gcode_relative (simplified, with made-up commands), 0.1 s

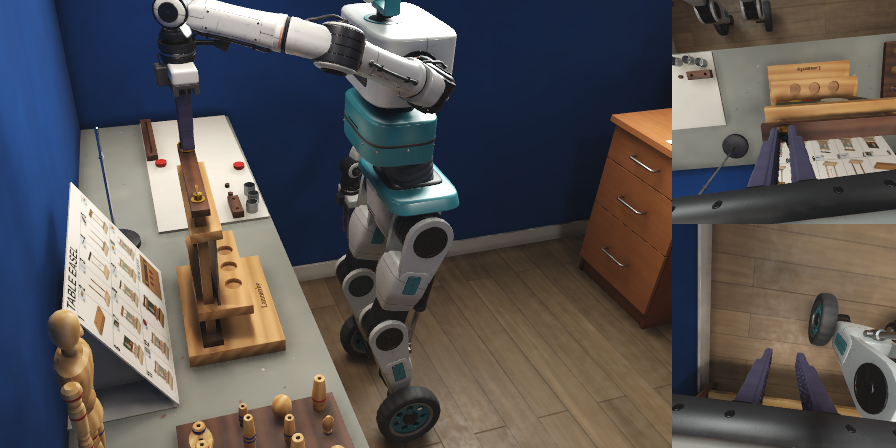R 20 -341 467, 0 0 -100, 0 100 0, 36. L 580 278 1168, 0 0 -100, -7 100 0, 13. Base. Camera 651 1476 1728, -26 -80 -54, -96 29 3

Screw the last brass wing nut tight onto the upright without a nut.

T2 G91 G1 X0.0 Y0.0 Z0.0 A0.1 B-0.1 C-11.6 S0.0
